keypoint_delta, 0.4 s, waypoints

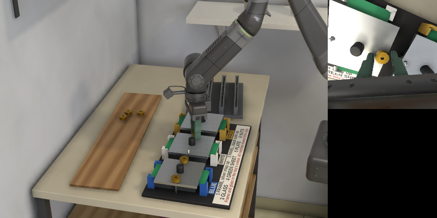R 82 881 1506, 0 100 0, -18 0 98, 34. Base. Camera 948, -1 47 88, 100 2 0

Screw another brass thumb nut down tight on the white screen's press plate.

R499500499534500521469500483 B500500500
